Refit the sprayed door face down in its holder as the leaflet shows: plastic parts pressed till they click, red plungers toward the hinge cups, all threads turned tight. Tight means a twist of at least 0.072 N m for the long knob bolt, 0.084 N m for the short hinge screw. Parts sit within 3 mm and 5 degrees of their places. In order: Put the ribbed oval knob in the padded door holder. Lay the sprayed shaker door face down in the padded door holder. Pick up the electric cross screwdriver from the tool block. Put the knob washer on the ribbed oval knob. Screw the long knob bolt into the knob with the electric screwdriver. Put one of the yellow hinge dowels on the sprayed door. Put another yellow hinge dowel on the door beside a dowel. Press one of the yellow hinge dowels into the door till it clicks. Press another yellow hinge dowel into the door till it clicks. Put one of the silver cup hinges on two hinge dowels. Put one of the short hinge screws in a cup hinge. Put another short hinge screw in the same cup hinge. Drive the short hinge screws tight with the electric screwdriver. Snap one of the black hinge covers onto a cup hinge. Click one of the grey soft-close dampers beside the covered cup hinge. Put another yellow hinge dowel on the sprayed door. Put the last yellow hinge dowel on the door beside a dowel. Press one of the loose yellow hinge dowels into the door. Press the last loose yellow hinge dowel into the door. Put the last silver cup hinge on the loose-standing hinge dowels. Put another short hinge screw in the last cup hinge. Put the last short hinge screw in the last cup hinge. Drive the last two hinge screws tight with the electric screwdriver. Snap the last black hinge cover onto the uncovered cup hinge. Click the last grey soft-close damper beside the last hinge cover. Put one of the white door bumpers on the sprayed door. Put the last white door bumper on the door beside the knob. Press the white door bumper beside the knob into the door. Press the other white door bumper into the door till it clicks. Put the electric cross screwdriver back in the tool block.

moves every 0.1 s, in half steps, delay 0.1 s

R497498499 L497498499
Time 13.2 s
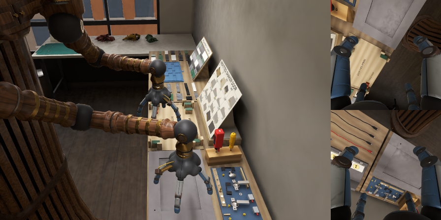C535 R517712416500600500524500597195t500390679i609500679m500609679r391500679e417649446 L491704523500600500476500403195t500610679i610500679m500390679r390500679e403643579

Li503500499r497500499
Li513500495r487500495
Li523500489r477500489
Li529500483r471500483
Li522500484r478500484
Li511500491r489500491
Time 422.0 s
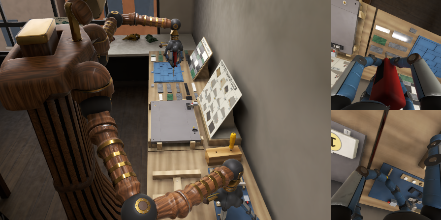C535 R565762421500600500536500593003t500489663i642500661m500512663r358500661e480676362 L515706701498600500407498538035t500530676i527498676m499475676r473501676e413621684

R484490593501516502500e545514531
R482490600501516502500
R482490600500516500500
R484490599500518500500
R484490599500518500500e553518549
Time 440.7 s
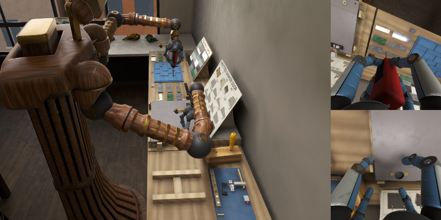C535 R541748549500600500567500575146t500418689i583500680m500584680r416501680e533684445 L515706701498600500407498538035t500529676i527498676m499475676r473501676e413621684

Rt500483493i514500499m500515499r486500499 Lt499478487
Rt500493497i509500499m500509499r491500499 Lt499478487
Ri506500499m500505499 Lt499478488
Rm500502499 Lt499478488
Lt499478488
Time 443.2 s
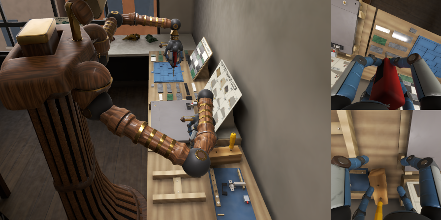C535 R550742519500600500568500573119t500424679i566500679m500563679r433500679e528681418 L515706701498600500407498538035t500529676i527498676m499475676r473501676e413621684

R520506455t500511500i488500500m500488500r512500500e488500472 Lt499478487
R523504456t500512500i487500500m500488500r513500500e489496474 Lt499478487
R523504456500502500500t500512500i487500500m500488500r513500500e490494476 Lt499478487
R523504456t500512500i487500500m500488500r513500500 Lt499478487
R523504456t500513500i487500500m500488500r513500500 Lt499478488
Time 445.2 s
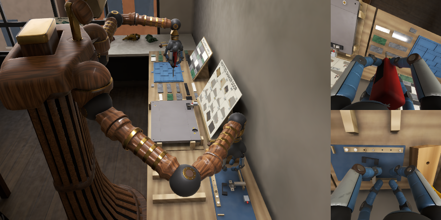C535 R581748476500600500570500572038t500470678i528500677m500528677r472500677e516678394 L515706701498600500407498538035t500529676i527498676m499475676r473501676e413621684

R532502465e504492501 Lt499478488
R530502464e503496501 Lt499478488
R529504467e503496503 Lt499478488
R525504470 Lt499478488r535498478
R521506476 Lt499478488
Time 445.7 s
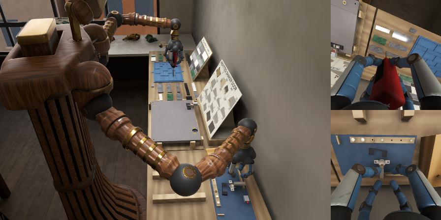C535 R590749467500600500569500572042t500469679i531500679m500531679r470500679e516676393 L515706701498600500407498538035t500529676i527498676m499475676r473501676e413621684

R516510480 Lt499478488r535497477
R510516486 Lt499478488
R504518492 Lt499478488
R499516496 Lt499479488
R497512497 Lt499479488m500534477r535498477
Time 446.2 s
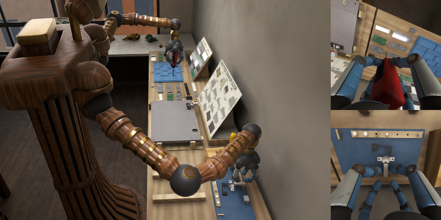C535 R593753464500600500570500572042t500469679i531500679m500531679r470500679e516677393 L515706701498600500407498538035t500529676i527498676m499475676r473501676e413621684

R497508499500502500500 Lt499479488
R499502498 Lt499478488
Lt499478488
Lt499478488
Lt499479488
Lt499479488
Lt499478488
Lt499478488
Lt499479488
Lt499479488
Lt499479488
Lt499479488
Lt499479488
R497508497 Lt499479488r535497477
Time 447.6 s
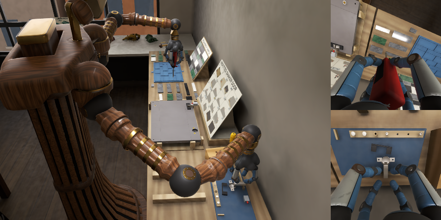C535 R593755464500600500570500571042t500469679i531500679m500531679r470500679e515678393 L515706701498600500407498538035t500529676i527498676m499475676r473501676e413621684

R497526497 Lt499479488
R497534497 Lt499479488
R497532499e503510509 Lt499479488
R497526499 Lt499479488
R497522499499500498500 Lt499479488
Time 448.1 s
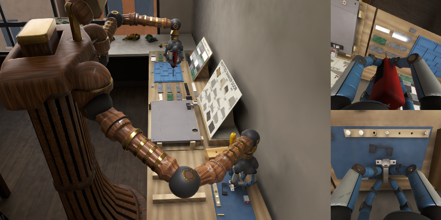C535 R593762463499600500570501571042t500469679i531500679m500531679r470500679e515681394 L515706701498600500407498538035t500529676i527498676m499475676r473501676e413621684

R497516499 Lt499479488
R499508496 Lt499479488
Lt499479488
Lt499479488
Rt500504500i495500500m500496500r504500500 Lt499479488
Lt499479488
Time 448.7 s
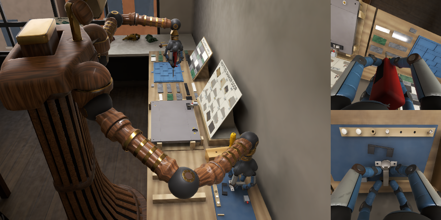C535 R593765463500600500570500571042t500469679i531500679m500531679r470500679e515682395 L515706701498600500407498538035t500529676i527498676m499475676r473501676e413621684

Rt500505500i495500500m500495500r505500500 Lt499479488
Rt500504500i495500500m500495500r505500500 Lt499479488
Rt500504500i495500500m500495500r505500500 Lt499479488
Rt500505500i495500500m500495500r505500500 Lt499479488
Rt500501499i497500498m500497498r503500498 Lt499479488
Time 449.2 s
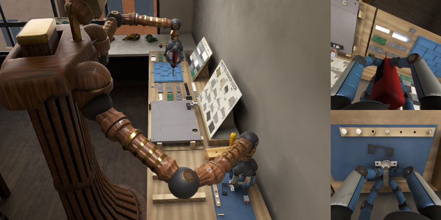C535 R593765463500600500570500571029t500476679i524500679m500525679r476500679e515682395 L515706701498600500407498538035t500529676i527498676m499475676r473501676e413621684

Rt500505497i490499495m500491495r509500495 Lt499479488
Rt500510494i484499491m499485492r515501492 Lt499479488
Rt500511494i483498491m499485492r516502492 Lt499479488
Rm497487494r514503493 Lt499479488
Ri485494492m495489494r511506494 Lt499479488m501534477
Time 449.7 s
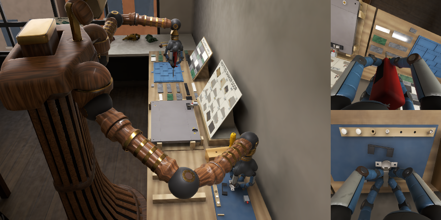C535 R593765463500600500570500571020t500479677i520503678m503519676r481497677e515682395 L515706701498600500407498538035t500529676i527498676m499475676r473501676e413621684

Lt499479488
Ri485493492m494490494r511507494 Lt499479488
Lt499479488
R497488499i485491492m493490495r511508494 Lt499479488
R497468499 Lt499479488
R496454501i485490492r510509494 Lt499479488
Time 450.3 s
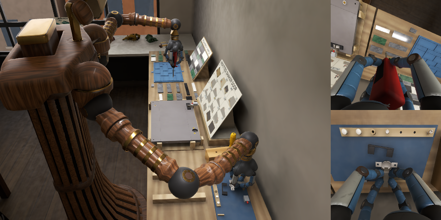C535 R593764464500600500570500571020t500480677i520503677m503519676r482496676e515682395 L515706701498600500407498538035t500529676i527498676m499475676r473501676e413621684

R492450507 Lt499479488
R480456522i485489491m492489494r511510494e510480503 Lt499479488
R466462542e511484507 Lt499479488
R453464559e514492514 Lt499479488i470498482
R444464570501498502500t501508496i485488491m491489494r511511494e515498520 Lt499479488
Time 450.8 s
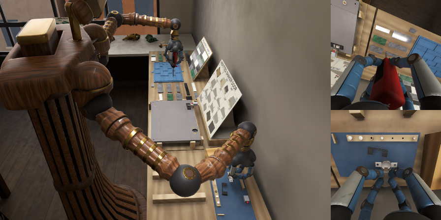C535 R589752469501600500570500571020t500480677i520503677m503519676r481497676e516677394 L515706701498600500407498538035t500529676i527498676m499475676r473501676e413621684

R442464576e520498527 Lt499479488
R442466577e525496534 Lt499479488
R444472581t501508496m490490495r511512494e527498541 Lt499479488
R447478584e530502549 Lt499479488
R451484589501498502500e531506557 Lt499479488m500535476
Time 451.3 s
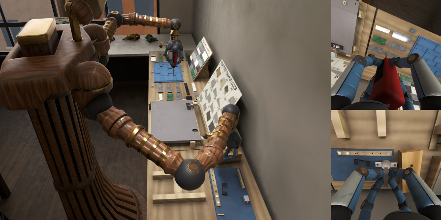C535 R574743490500600500570500572020t500479677i520503677m503519676r481497677e521676400 L515706701498600500407498538035t500529676i527498676m499475676r473501676e413621684

R453490591t501508495m489489494e533504565 Lt499479488
R457494594 Lt499479488
R459496595502498499500 Lt499479488
R461496594 Lt499479488
R465498593t501508496m488489494e527502584 Lt499479488
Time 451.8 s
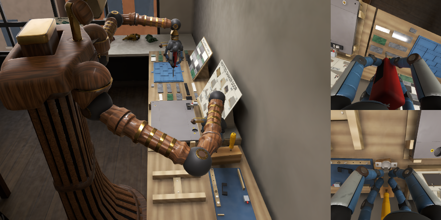C535 R562741516500600499569500573020t500479677i520503677m503519677r481497677e529678417 L515706701498600500407498538035t500529676i527498676m499475676r473501676e413621684

R470498595e527496590 Lt499479488
R477496599e525496595 Lt499479488
R482494600503498501500e522494598 Lt499479488
R486494600t501508496i486488492r512512493 Lt499479488
R490496593502498499500t501508496 Lt499479488
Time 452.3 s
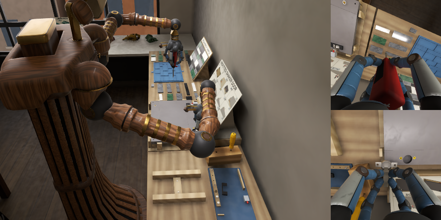C535 R555741544499600499568501573020t500479677i520503677m502519677r481497677e536677441 L515706701498600500407498538035t500529676i527498676m499475676r473501676e413621684

R492502579t501508496 Lt499479488
R495510553t501508496 Lt499479488
R497522520t501508496e499504526 Lt499479488
R498522501t501508496 Lt499479488
Rt502508496 Lt499479488
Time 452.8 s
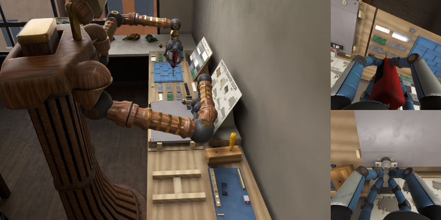C535 R553743562499600499568501574020t500479677i520503677m502519677r481497677e537677459 L515706701498600500407498538035t500529676i527498676m499475676r473501676e413621684

R499500496t502508496 Lt499479488i470497482
Rt502508496 Lt499479488
Rt502508496 Lt499479488
Rt502508496 Lt499479488
Rt502508496 Lt499479488
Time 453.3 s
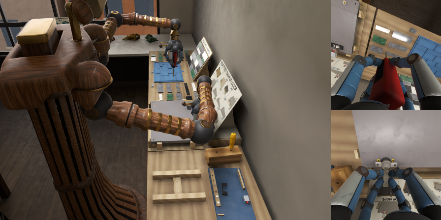C535 R553745562500600500568500574020t500479677i520503677m502519677r481497677e536678458 L515706701498600500407498538035t500529676i527498676m499475676r473501676e413621684

Rt502508496 Lt499479488
Rt502508496 Lt499479488
Rt502508496 Lt499479488
Rt502508495 Lt499479488
Rt502508495 Lt499479488
Rt502508496 Lt499479488
Rt502508496 Lt499479488
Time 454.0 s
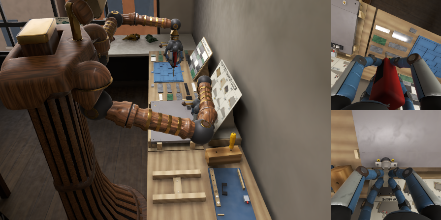C535 R553745562500600500568500574020t500479677i520503677m502519677r481497677e536678458 L515706701498600500407498538035t500529676i527498676m499475676r473501676e413621684

Rt502508496 Lt499479488
R497498497501500496500t502508496 Lt499479488
R495500498501498491500t502508496 Lt499479488
R492502496500498487500t502508496 Lt499479488
R492502496499498485500t502508495 Lt499479488
R494500496501498485500t502509495 Lt499479488
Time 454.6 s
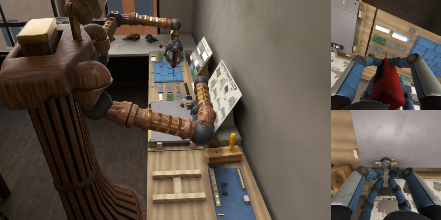C535 R553746562507600500567495574020t500479677i520503677m502519677r481497677e536678458 L515706701498600500407498538035t500529676i527498676m499475676r473501676e413621684

R494502496501498485500t502508496 Lt499479488
R492502496501498485500t502508496 Lt499479488
R493502498499498485500t502508496 Lt499479488
R492502496500498487500t502508496 Lt499479488
R492500496500498487500t502508496 Lt499479488
